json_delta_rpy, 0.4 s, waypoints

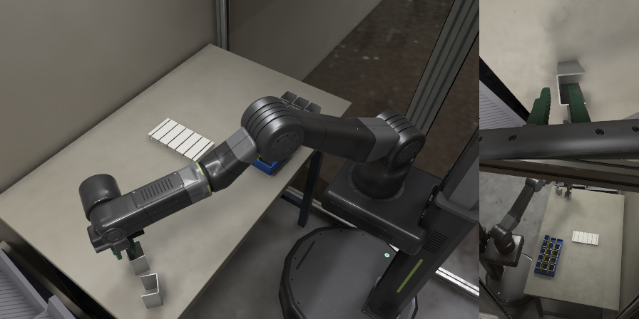R 470 616 92, 0 0 -100, -47 -88 0, 24. Base. Camera -22 839 960, 38 -54 -75, -82 -57 0

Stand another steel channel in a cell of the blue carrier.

{"arm": {"position": {"x": -0.1, "y": 0.1, "z": -29.5}, "rotation": {"roll": 0.3, "pitch": 0.4, "yaw": 0.5}, "grip": 0.00}, "base": {"forward": -0.1, "left": -0.1, "turn_left": 0.0}}
